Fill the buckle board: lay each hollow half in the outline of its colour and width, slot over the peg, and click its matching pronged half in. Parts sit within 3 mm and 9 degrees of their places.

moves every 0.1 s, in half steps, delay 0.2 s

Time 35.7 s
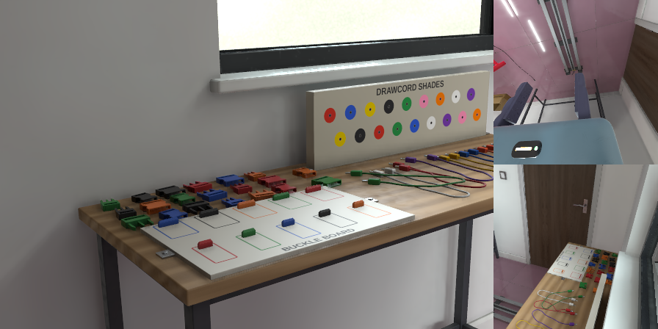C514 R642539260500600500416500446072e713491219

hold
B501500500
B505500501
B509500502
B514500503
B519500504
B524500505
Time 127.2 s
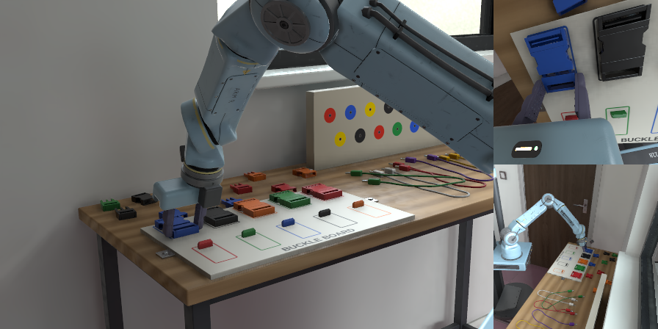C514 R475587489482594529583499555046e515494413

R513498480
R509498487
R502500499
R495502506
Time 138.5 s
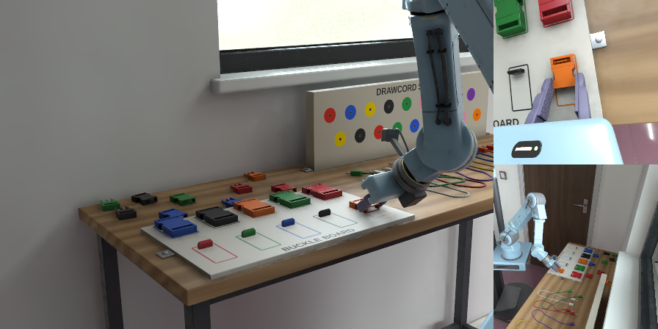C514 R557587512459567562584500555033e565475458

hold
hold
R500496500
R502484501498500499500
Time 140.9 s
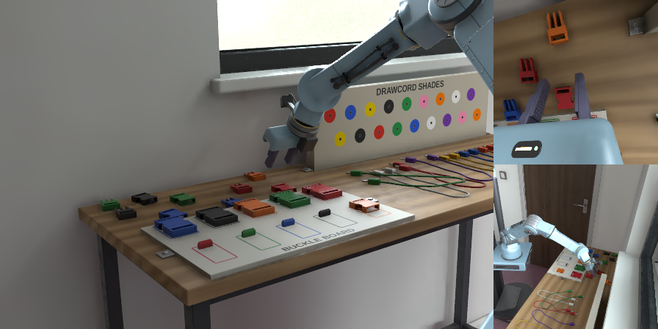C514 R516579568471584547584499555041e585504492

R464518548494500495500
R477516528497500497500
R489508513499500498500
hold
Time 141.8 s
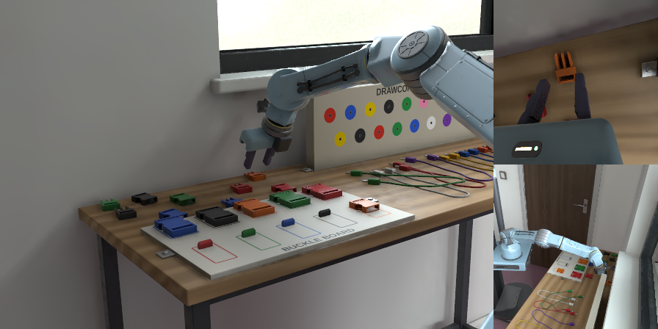C514 R507584579474587543584499554041e574521498

R501528502
R500528500
R499522498
R497510497
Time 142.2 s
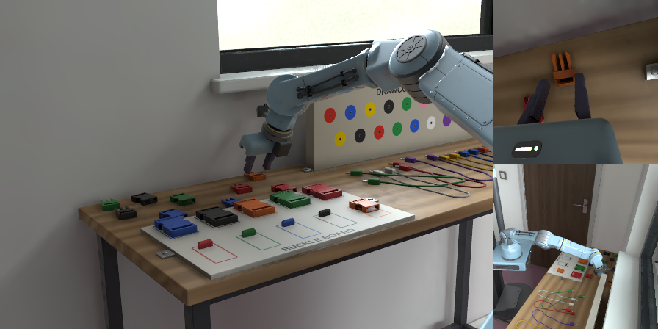C514 R507588579474587543584499554041e574524499

hold
R498500501
R498500501500500500482
hold
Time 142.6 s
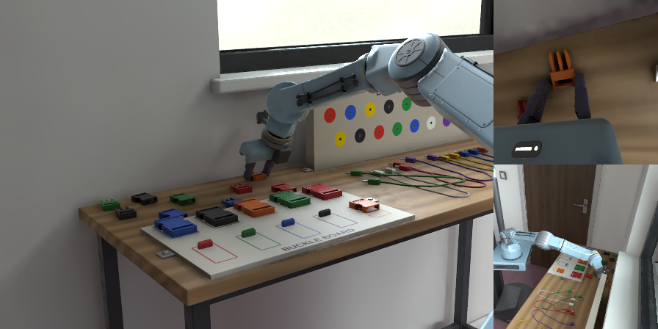C514 R507590579474587543584499554041e573524499

hold
hold
hold
hold
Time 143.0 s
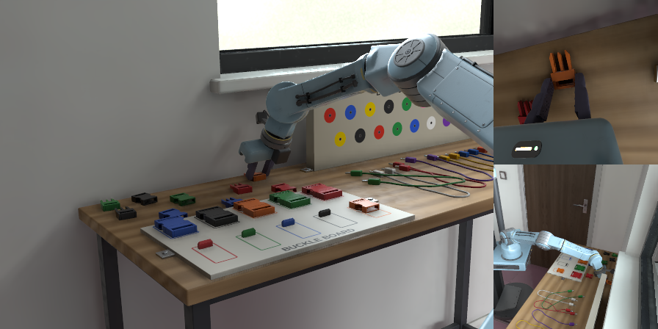C514 R506590579474587543584499554033e573524499

hold
hold
R500480500
R503460495
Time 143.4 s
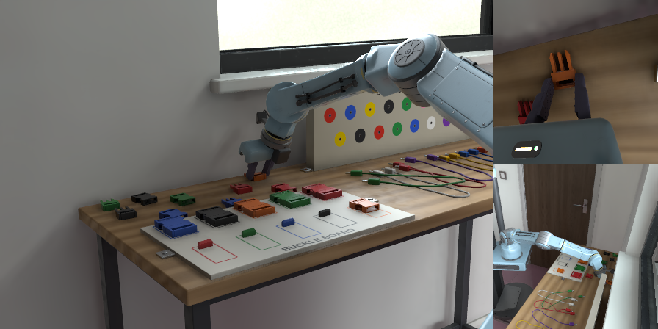C514 R506590579474587543584499554033e573524499

R519452474
R536458450
R551466431
R556482421
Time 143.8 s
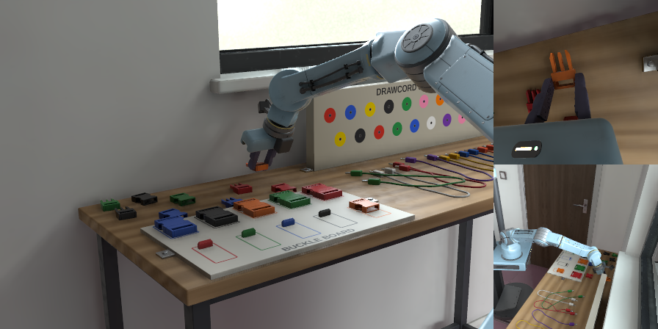C514 R510581574474586543584498554033e579513495

R562490418
R563494415
R562496418
R562498418
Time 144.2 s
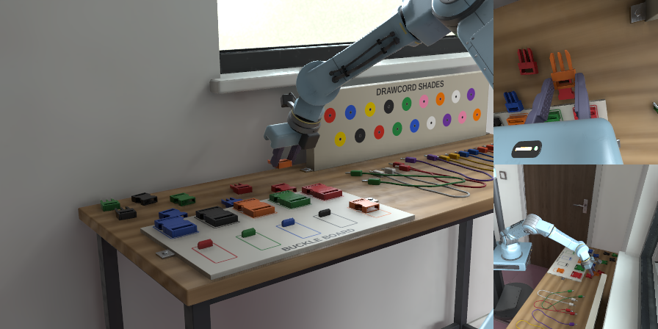C514 R523578556473586543584499554033e590494485

R561500416
R561504416
R563504415
R558504421
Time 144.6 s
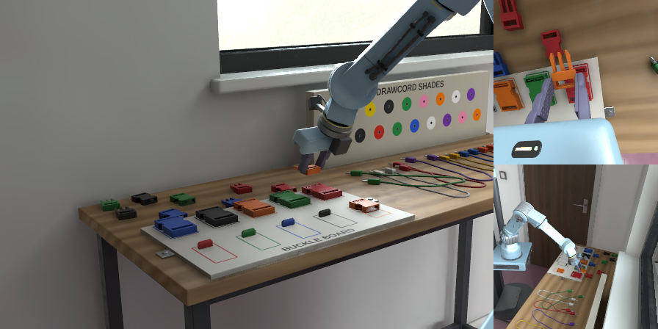C514 R537577538473586543584499554033e594479472

R544506437
R530506458
R522506469
R522504469
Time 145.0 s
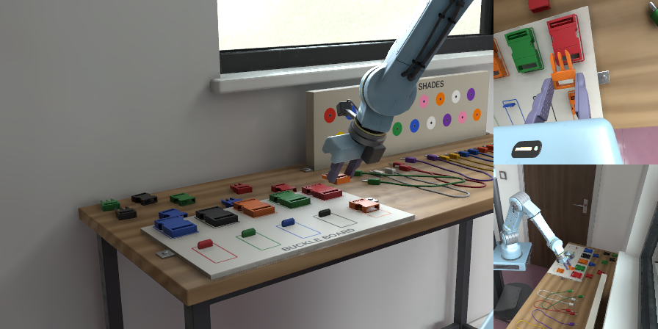C514 R547578524473586543584499554033e591470460

R522506467498500499500e464484469
R526506461e461484466
R535508455e464484462
R536506450e475486464
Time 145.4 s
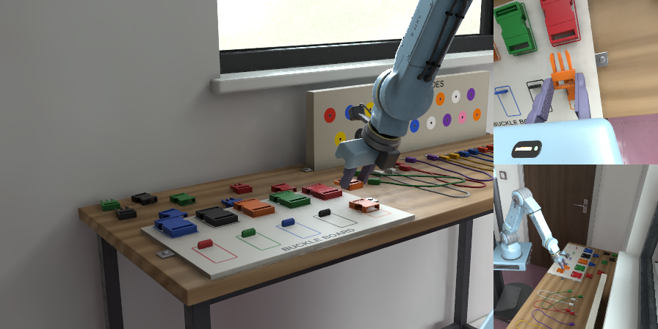C514 R552579517474587542584500554033e583467453

R542512444e483488470
R546518437
R541518447
R525518466500500500500
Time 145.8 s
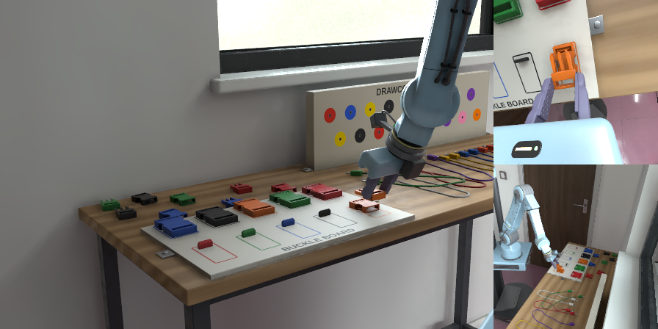C514 R560581506474587542584499554033e579464447

R513514482
hold
hold
hold
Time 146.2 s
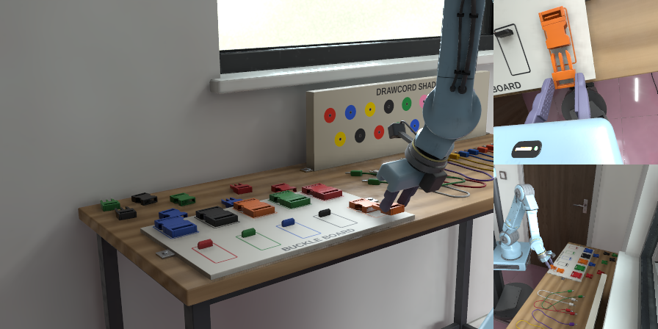C514 R565584499474587542584499554033e577464445

R497506503506498505500
R495510504513498509500
R497514505510500505500
R497512505
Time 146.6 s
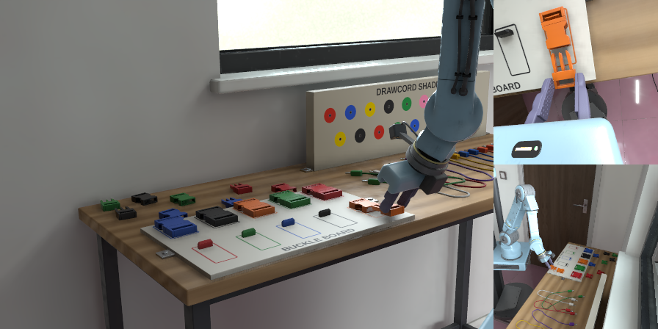C514 R564585500471584546584500555033e575465447

R494508508
R491504513
R489502520
R486502523500500500500
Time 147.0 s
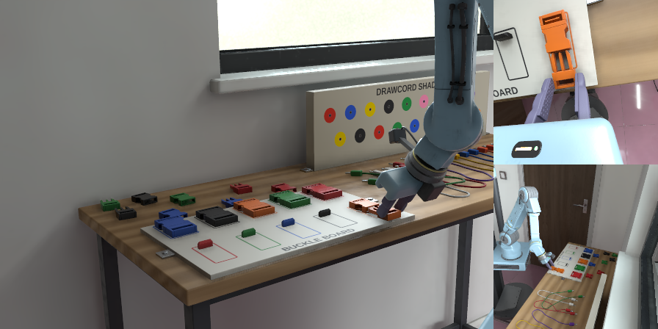C514 R563586502470583547584499555033e573467450

R484502523
R487502520
R490502515
R493500512
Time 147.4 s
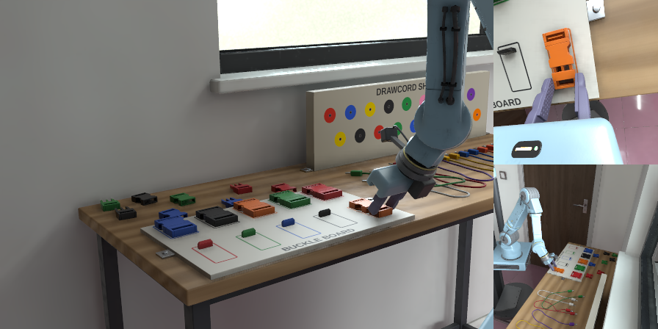C514 R560587506470583547584499555033e572468451

hold
hold
R500500500
R503500495
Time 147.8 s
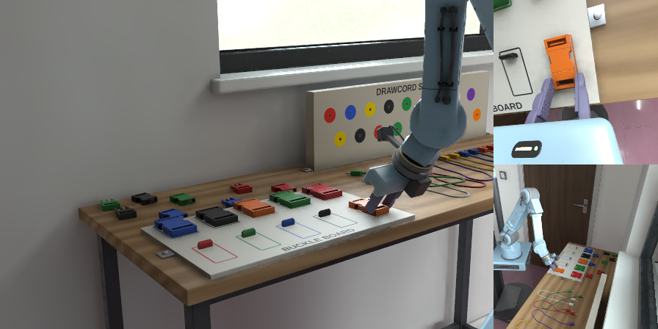C514 R560587507470583546584499555033e572468452

hold
hold
R501500498
hold
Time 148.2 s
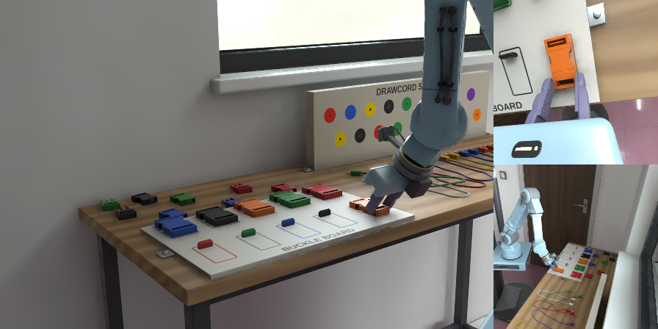C514 R560587507470583547584499554033e571468451

hold
R502500499500500500500
R500500500501500502510
R500500500501500502508
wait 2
R501498502
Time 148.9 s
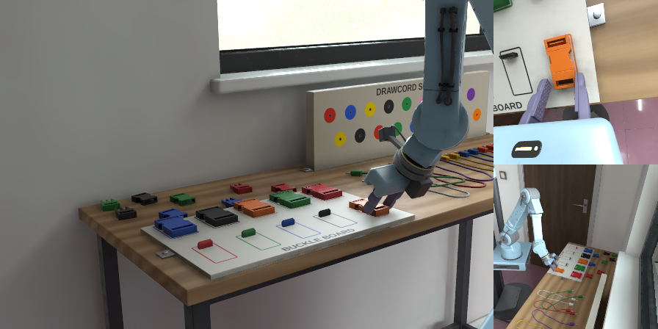C514 R560587507469582547584500554041e571469452

R499486502
R493474504
R462468513
R429468522499498498500
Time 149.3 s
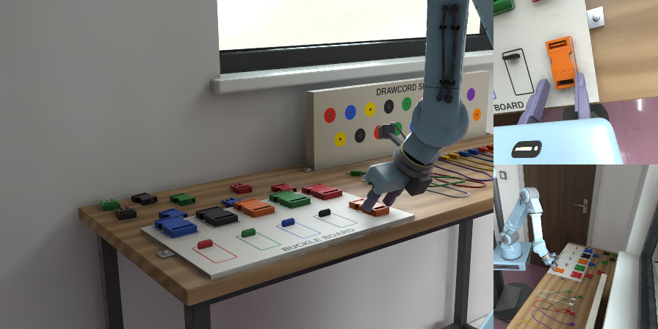C514 R560584507469582547584500555041e573467449

R408476529499496498500
R403482530499496498500
R399488531499496498500
R399490531500496500500
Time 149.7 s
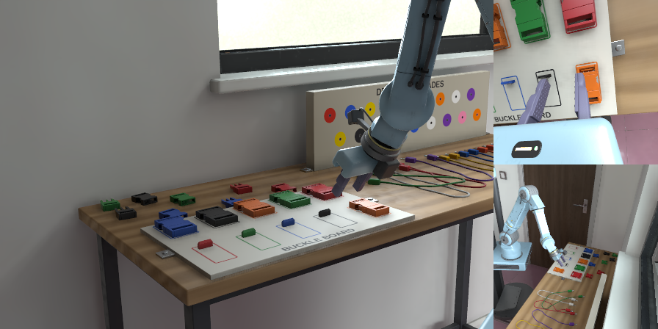C514 R541578513469583546583499556041e570467447

R399492531500496500500
R399494531500496500500
R399496531500494500500
R401498531
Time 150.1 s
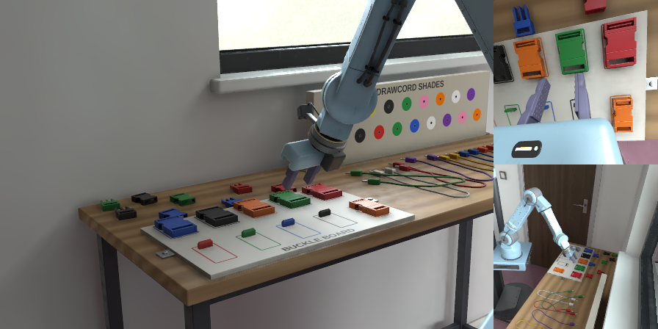C514 R519577520469583545581499559041e565471453

R401498531500496500500e475540543
R399500531500494500500e469546542
R399502531498494501500e464552542
R399504531e460556541
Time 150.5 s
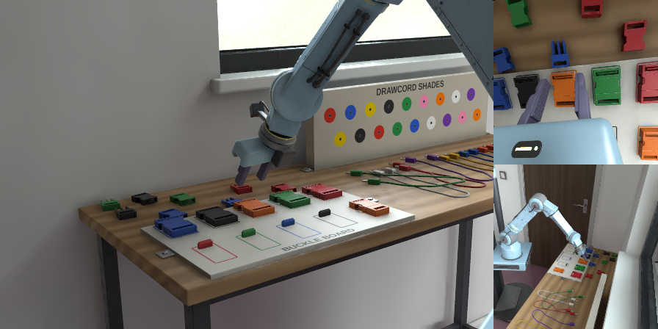C514 R497577527467584544579499562041e560480463

R398504529500496500500e455562538
R399508531500494500500
R399510531500494500500e453582541
R401514531500496500500e450590537
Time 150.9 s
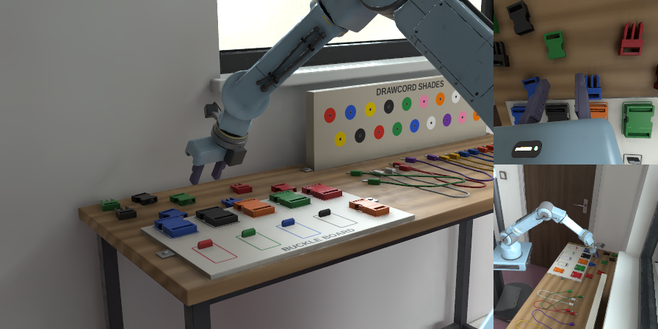C514 R475578534466584542577499564041e551494472

R410518528500496500500e448594530
R418520526500496500500e448598523
R441518519500496500500
R464516512
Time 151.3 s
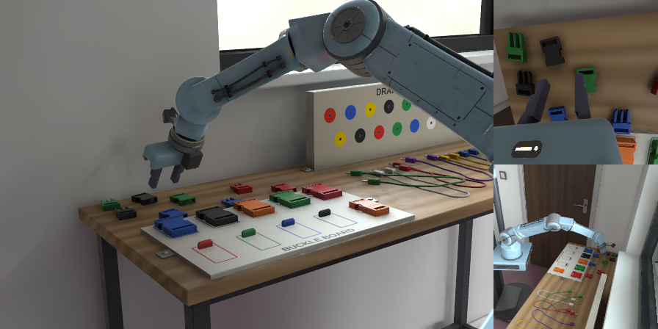C514 R455582539466585540575499566041e540515479

R485508506
hold
hold
R499510502
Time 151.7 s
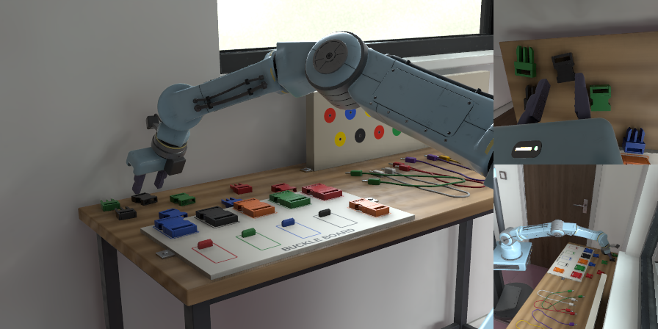C514 R450584541465585540574499567041e536522479

R499524502
R498530501
R500524500
R499516498
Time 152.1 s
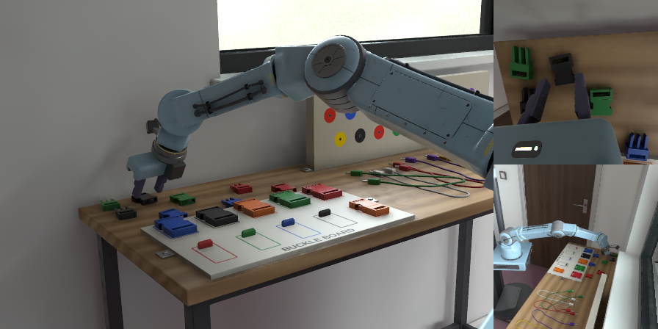C514 R450588541465585540574499567041e536524480

R498508499
hold
hold
R499498498500500500482
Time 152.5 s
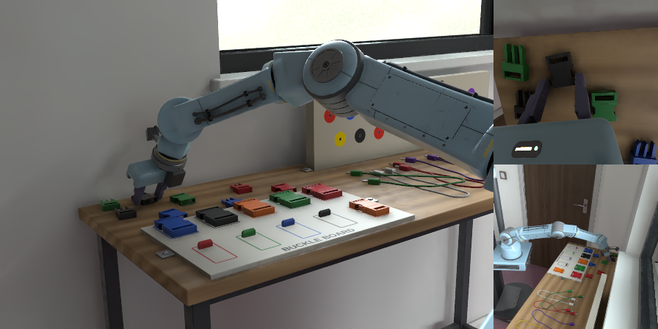C514 R449590541465585540574499567041e535525480

hold
hold
hold
hold
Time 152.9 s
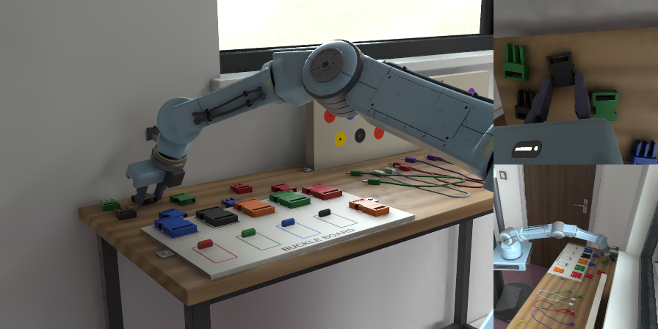C514 R449590541465585540574499567034e535525480

hold
hold
hold
R500482500
R504462499
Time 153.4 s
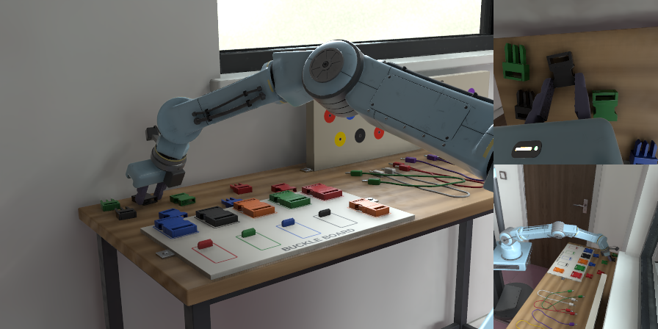C514 R449590541465585540574499567033e535525480

R530452487
R557456473
R579464465500502500500
R588480460500506500500
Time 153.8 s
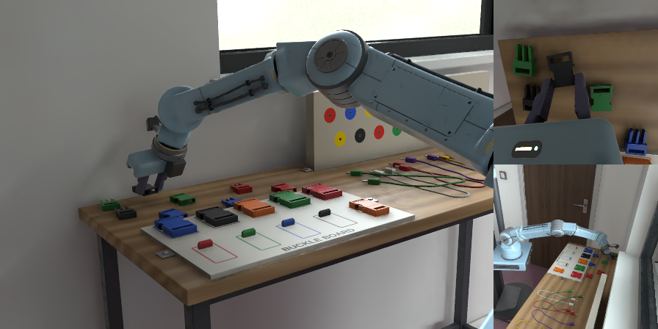C514 R453583539465585540574499567033e541513479

R594490458499506498500e562412476
R595492456499504498500
R596494458498504499500
R592496457498506501500
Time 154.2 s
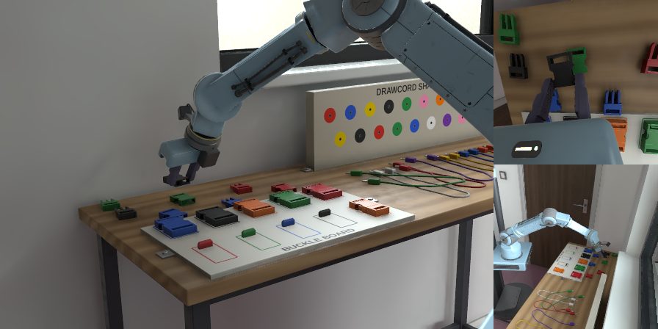C514 R473578531466585541576499565033e555493473

R594500458500506500500
R594502458499504498500
R594504458499504498500
R592504459500506500500
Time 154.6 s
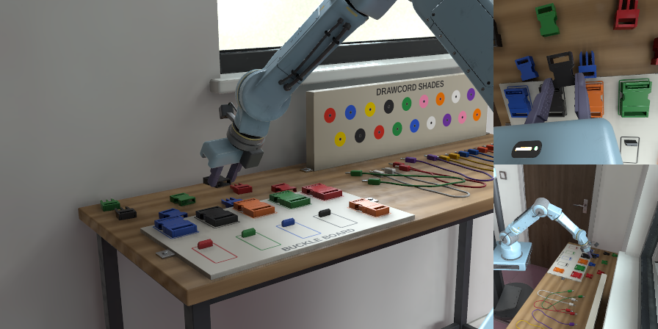C514 R493577521468585542578499562033e563479463

R573504464
R555504474500504500500
R548508480498504499500
R547506476
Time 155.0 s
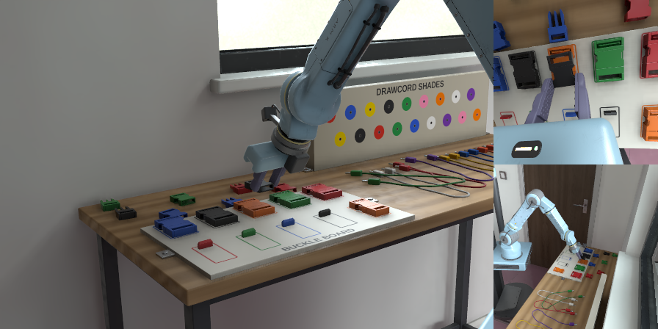C514 R511577513469584543580499560033e562471450

R559508475500502500500e473490451
R565510467500504500500
R577512470500506500500
R576518468
